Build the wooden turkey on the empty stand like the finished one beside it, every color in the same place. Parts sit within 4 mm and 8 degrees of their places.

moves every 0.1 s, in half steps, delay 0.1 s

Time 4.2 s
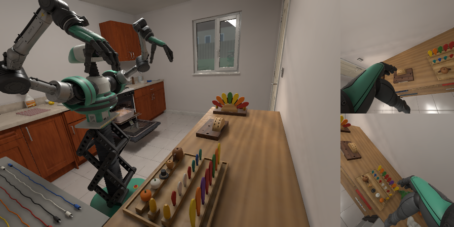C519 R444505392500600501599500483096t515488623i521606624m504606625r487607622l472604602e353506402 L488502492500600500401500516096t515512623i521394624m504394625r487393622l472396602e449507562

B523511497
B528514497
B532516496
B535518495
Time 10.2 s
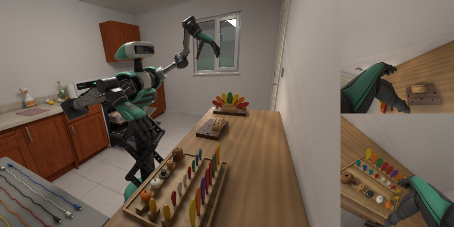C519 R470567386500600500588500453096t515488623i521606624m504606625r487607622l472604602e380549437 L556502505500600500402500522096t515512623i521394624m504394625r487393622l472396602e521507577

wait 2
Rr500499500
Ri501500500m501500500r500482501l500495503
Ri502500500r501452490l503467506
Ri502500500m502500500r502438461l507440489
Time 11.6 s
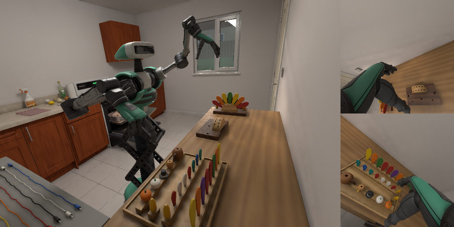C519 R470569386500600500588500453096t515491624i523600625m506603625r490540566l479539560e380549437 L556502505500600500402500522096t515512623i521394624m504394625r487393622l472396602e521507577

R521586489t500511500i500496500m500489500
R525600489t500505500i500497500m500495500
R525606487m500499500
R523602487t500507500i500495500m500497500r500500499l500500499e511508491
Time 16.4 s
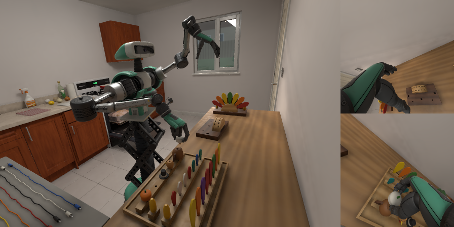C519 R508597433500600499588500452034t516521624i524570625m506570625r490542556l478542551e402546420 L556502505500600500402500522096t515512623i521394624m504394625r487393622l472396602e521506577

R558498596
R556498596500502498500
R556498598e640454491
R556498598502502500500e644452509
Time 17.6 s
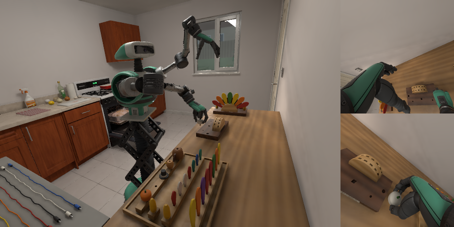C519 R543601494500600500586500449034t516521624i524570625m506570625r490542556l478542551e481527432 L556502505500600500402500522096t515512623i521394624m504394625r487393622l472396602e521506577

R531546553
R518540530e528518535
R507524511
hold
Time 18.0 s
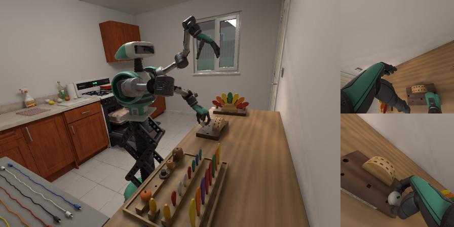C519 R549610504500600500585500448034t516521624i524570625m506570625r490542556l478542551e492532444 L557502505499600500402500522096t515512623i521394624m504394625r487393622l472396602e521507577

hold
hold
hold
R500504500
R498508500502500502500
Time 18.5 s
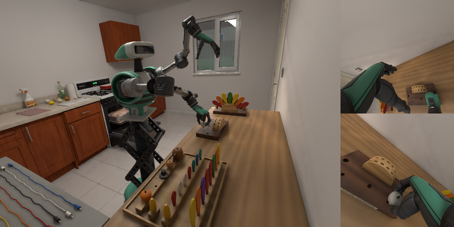C519 R549611504500600500585500448034t516521624i524570625m506570625r490542556l478542551e492533444 L556502505500600500402500522096t515512623i521394624m504394625r487393622l472396602e521507577

R498510500
R498510500504500500500
R498510500
R498510500502500500500
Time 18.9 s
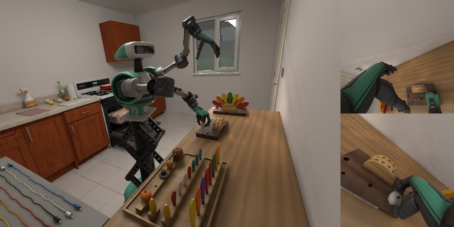C519 R549613504500600502585501448034t516521624i524570625m506570625r490542556l478542551e492534444 L556502505500600500402500522096t515512623i521394624m504394625r487393622l472396602e521507577

R498510500
R500510500
R500510500
R500508500
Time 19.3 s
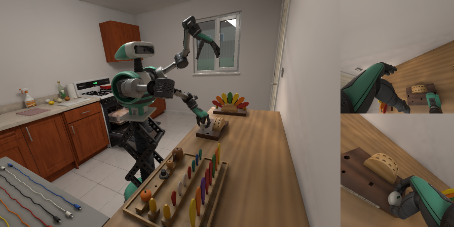C519 R549615504500600502585501448034t516521624i524570625m506570625r490542556l478542551e492535444 L556502505500600500402500522096t515512623i521394624m504394625r487393622l472396602e521507577

R500508500
R500510500
R498510500
R498510500
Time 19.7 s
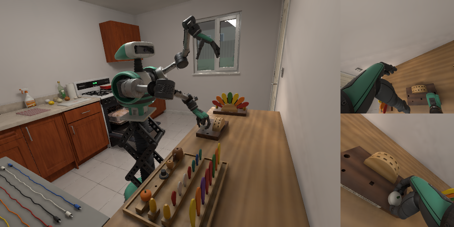C519 R549617504500600502585501448034t516521624i524570625m506570625r490542556l478542551e492536444 L556502505500600500402500522096t515512623i521394624m504394625r487393622l472396602e521507577

R500510500
R500508500
R500504500
hold
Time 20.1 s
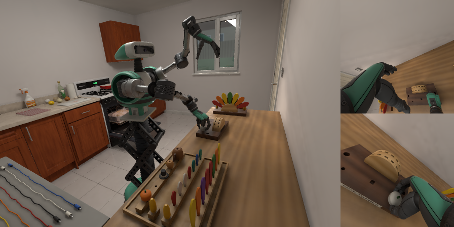C519 R549619504500600502585501448034t516521624i524570625m506569625r490542556l478542551e492538444 L556502505500600500402500522096t515512623i521394624m504394625r487393622l472396602e521507577

hold
Rt500510499i499494499m500496499
R500500500t500501500i500499500m500499500
Rt500499500i500501500m500501500
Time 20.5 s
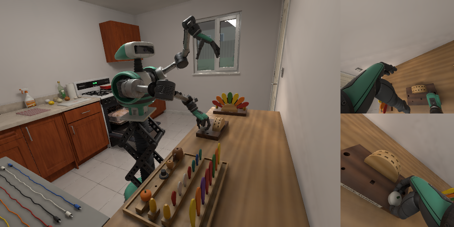C519 R549619504500600502585501448035t515520625i524570626m506570625r490542556l478542551e493538444 L556502505500600500402500522096t515512623i521394624m504394625r487393622l472396602e521507577

Rt500499500i500502500m500502500
Rt500499500i500502500m500502500
R498496500t500498500i500503500m500503500
R500480500t500493500i500509500m500509500r500499502l500499501
R500462498t500488500i500513500m500513500r500498506l501498505
R497452492t500489500i499513500m500513500l500499503e491470489
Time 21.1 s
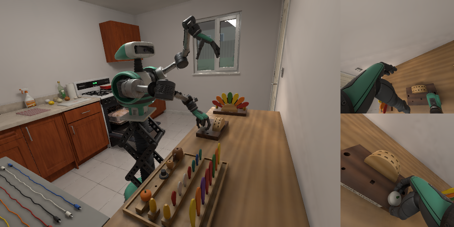C519 R549618504500600502585501448044t515516625i524575626m506575625r490542556l478542551e492537444 L556502505499600500402500522096t515512623i521394624m504394625r487393622l472396602e521507577

R490450485500496500500t500494500l501499505
R475456459500490500500r500500502l501499504
R459466430500484502500r500500502
R449474410500480500500r500500502l500499502e403480413
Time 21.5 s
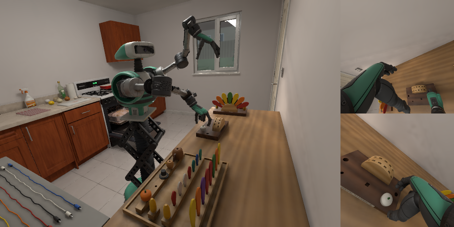C519 R546608500500600502587501451067t515506625i523588626m506587625r490540562l479540557e487531438 L557502505499600500402500522096t515512623i521394624m504394625r487393622l472396602e521507577

R444478402500478500500r500500502l500500502e383488413
R442480402500476500500r500500502e369500419
R444480404500476502500e357512433
R442484406500478502500e349524448
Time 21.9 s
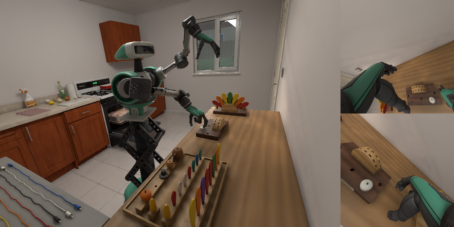C519 R535603480500600502594501465067t515506625i523588626m506588625r490540565l478539560e464529421 L556502505500600500403500522096t515512623i521394624m504394625r487393622l472396602e521506577

R442486404500478500500e343534465
R444490402500478500500
R444492400500476500500
R444494400498476500500
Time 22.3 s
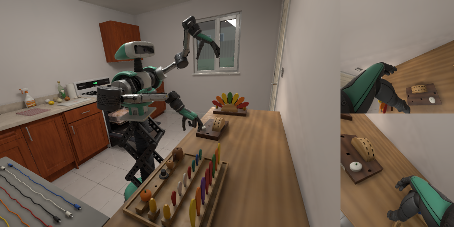C519 R524600460500600502598501481067t515506625i523588626m506588625r490540566l478539560e431536413 L556502505499600500402500522096t515512623i521394624m504394625r487393622l472396602e521507577

R442498400498476500500
R442500400498476500500e396540539
R444500400500476500500e416538540
R446500400500476500500
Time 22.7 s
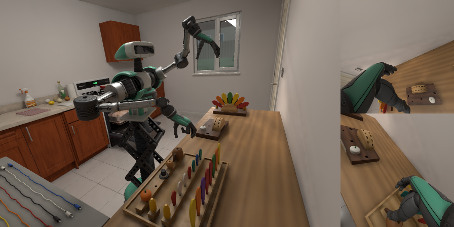C519 R511599439500600502600500498067t515506625i523588626m506588625r490540566l478539560e404546419 L556502505499600500402500522096t515512623i521394624m504394625r487393622l472396602e521507577

R444502402498476500500
R442504402498476500500e468514522
R444504402498476500500e480518517
R444508400498474500500e493518509
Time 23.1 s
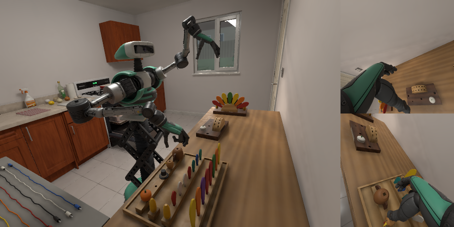C519 R500599418500600501599500514067t515506625i523588626m506588625r490540566l478539560e393550426 L556502505500600500402500522096t515512623i521394624m504394625r487393622l472396602e521507577

R446508402498474500500e500508502
R444514402500476500500e513504492
R446516402500476500500e519500488
R446518402498476500500e526496483
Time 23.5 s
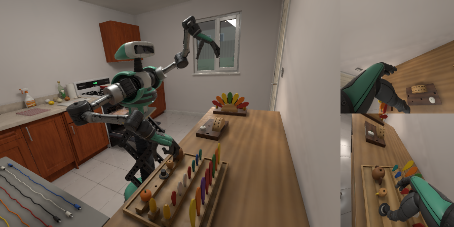C519 R488601397500600501595500531067t515506625i523588626m506588625r490540566l478539560e393553427 L556502505500600500402500522096t515512623i521394624m504394625r487393622l472396602e521507577

R446518402498476500500e536492478
R448518406498478500500
R451522413498480500500
R462524434498486500500
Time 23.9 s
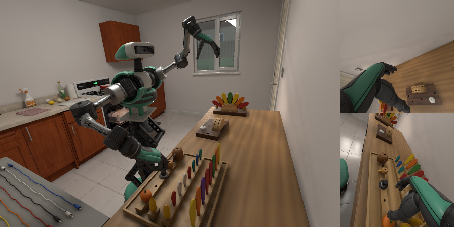C519 R476605376500600501588499547067t515506625i523588626m506588625r490540566l478539560e400551422 L556502505500600500402500522096t515512623i521394624m504394625r487393622l472396602e521507577

R477526458498490500500
R490518481
hold
hold
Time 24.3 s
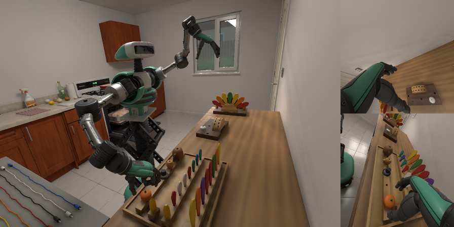C519 R471610366500600500584500554067t515506625i523588626m506588625r490540566l478539560e408548418 L556502505500600500402500522096t515512623i521394624m504394625r487393622l472396602e521507577

hold
R498512502498502500500t500504500i500496500m500495500
R498524502
R496534502498502500500m500495500
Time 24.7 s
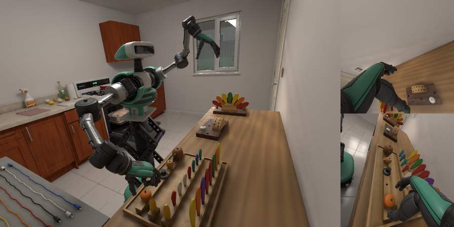C519 R471611366500600500584500554065t515507625i523587626m506587625r490540566l478539560e407548419 L556502505500600500402500522096t515512623i521394624m504394625r487393622l472396602e521507577

R500532500t500503500i500496500m501495500
R500526500t500503500i500496500m501495500
R500516500t500503500i500496500m500495500
R500510500t500504500i500495500m500495500
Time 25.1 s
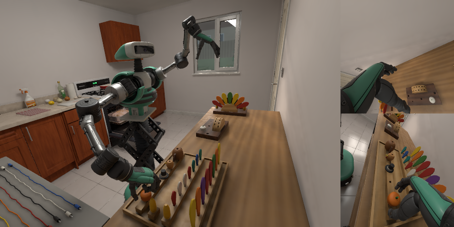C519 R470617366500600499585501553055t515511625i523582626m507580625r490540566l478539560e408549418 L556502505500600500402500522096t515512623i521394624m504394625r487393622l472396602e521507577

Rt500504500i500495500m500495500
Rt500504500i500495500m500495500
Rt500504500i500494500m500495500
Rt500504500i500494500m500495500
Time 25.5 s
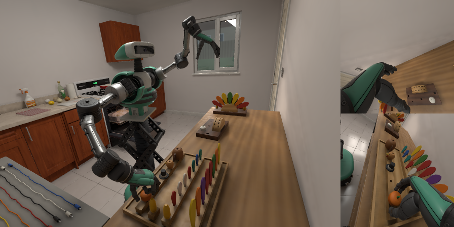C519 R470619366500600499585501553044t515515625i523576626m506573625r490540566l478539560e408549418 L556502505500600500402500522096t515512623i521394624m504394625r487393622l472396602e521507577

Rt500505500i500494500m500495500
Rt500505500i500494500m500499500
Rt500503499i500497499m500498499
Rt500510498i500495498m500495498r500501499l500500498
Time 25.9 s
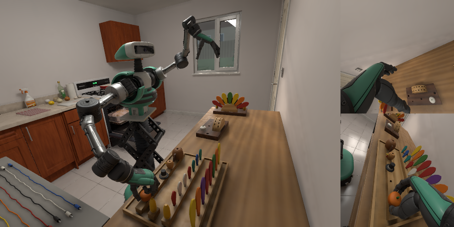C519 R470619366500600499585501553037t515519625i524570626m506570626r490540566l478539560e408549418 L556502505500600500402500522096t515512623i521394624m504394625r487393622l472396602e521507577

Rt501516497i499492498m500492497r500500497l501500497
Rt501518496i499491498m499491497
Rt502518496i499490498m499491497r500500497l501501497
Rr500500497
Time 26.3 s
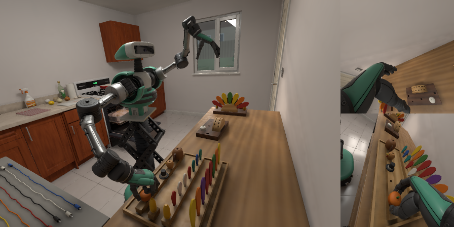C519 R470619366500600499585501553034t515520624i524570625m506569625r490540563l479539557e408549418 L556502505500600500402500522096t515512623i521394624m504394625r487393622l472396602e521507577

R498496500m500491497l500500498
R498482500r500500497l500500498
R500466504
R510456519r500501497l500501498
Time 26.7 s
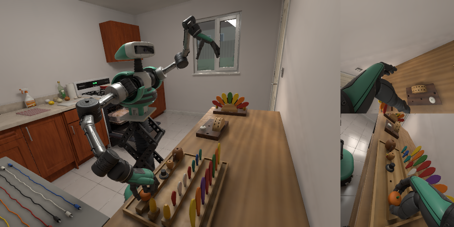C519 R470617366500600499585501553034t516521624i524570626m506569625r490540560l479540555e408549418 L556502505499600500402500522096t515512623i521394624m504394625r487393622l472396602e521507577

R521456540
R534460564498500500500e460514521
R546468581r500501499l500501498e464516520
R553472590500502500500e472514518
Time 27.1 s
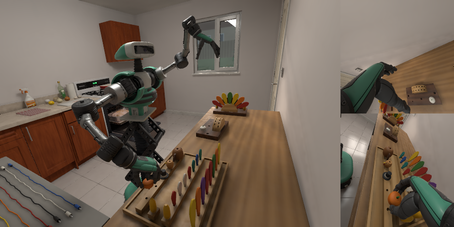C519 R474609374500600498585501553034t516520624i524570625m506569625r490541557l478541553e401550421 L556502505500600500402500522096t515512623i521394624m504394625r487393622l472396602e521507577

R553474592
R553476592r500501499
R551476592
R554476594502500500500
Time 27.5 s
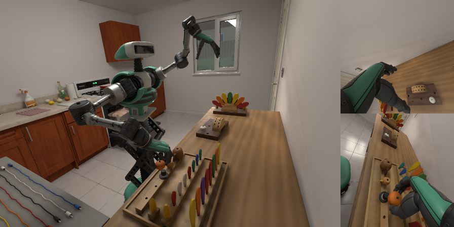C519 R486604393500600498585501552034t516520624i524570625m506569625r490542557l478542551e397552424 L556502505500600500402500522096t515512623i521394624m504394625r487393622l472396602e521507577

R554478594e507496495
R554480594e511496493
R553482592502502500500e521490487
R554486594e524488485
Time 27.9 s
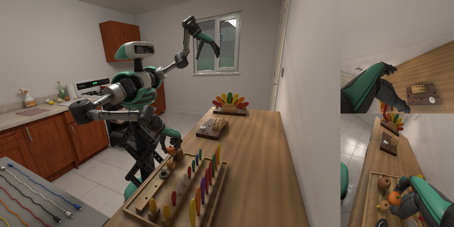C519 R497599413500600498585501552034t516520624i524570625m506569625r490542556l478542551e398550423 L556502505500600500402500522096t515512623i521394624m504394625r487393622l472396602e521507577

R554490594
R554494594
R554498594500502500500
R556498594
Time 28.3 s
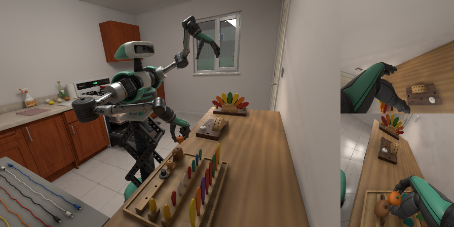C519 R508597433499600499586501551034t516520624i524570625m506569625r490542556l478542551e406546419 L556502505500600500402500522096t515512623i521394624m504394625r487393622l472396602e521506577

R556498594
R554500594
R554500594
R556498594500502498500
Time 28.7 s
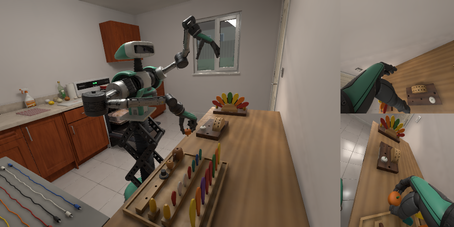C519 R520597453499600499586501551034t516520624i524570625m506569625r490542556l478542551e421539414 L556502505500600500402500522096t515512623i521394624m504394625r487393622l472396602e521506577

R556498594
R556500594e606464511
R556502594e611464521
R555502592500502498500e611470531
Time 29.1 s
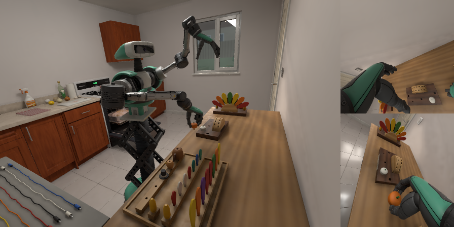C519 R532597473499600499586501550034t516520624i524570625m506569625r490542556l478542551e443532414 L556502505500600500402500522096t515512623i521394624m504394625r487393622l472396602e521506577

R555508592e608476539
R557510592e607484550
R557512592502502500500e599490554
R557514592
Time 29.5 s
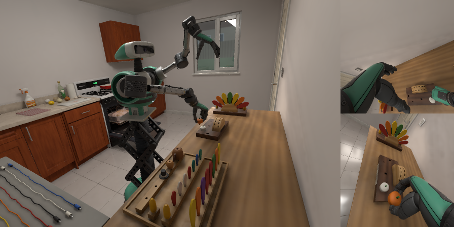C519 R543599493499600499586501550034t516520624i524570625m506569625r490542556l478542551e466526422 L556502505500600500402500522096t515512623i521394624m504394625r487393622l472396602e521507577

R557518590500502498500
R555520590
R555520590500502498500e574514576
R557520590e568516582
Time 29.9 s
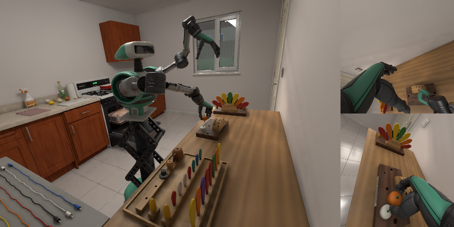C519 R554603513499600499587501550034t516520624i524570625m506569625r490542556l478542551e485527436 L556502505500600500402500522096t515512623i521394624m504394625r487393622l472396602e521507577

R557520588500502498500e561520585
R555522584e551522585
R550522577e542522584
R537526554500502498500e528526561
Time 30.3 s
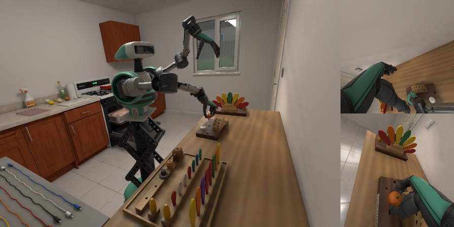C519 R566608533499600500587501549034t516520624i524570625m506569625r490542556l478542551e498531454 L556502505500600500402500522096t515512623i521394624m504394625r487393622l472396602e521506577

R524528529e514524537
R513518508
hold
Rt500517496i498489497m500492498r499501500
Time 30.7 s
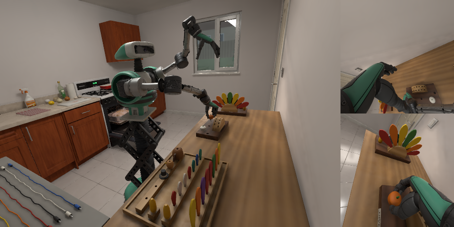C519 R571613541499600500587501549034t516520624i524570625m506569625r490542556l478542551e502535464 L557502505499600500402500522096t515512623i521394624m504394625r487393622l472396602e521507577

hold
hold
hold
R502502500
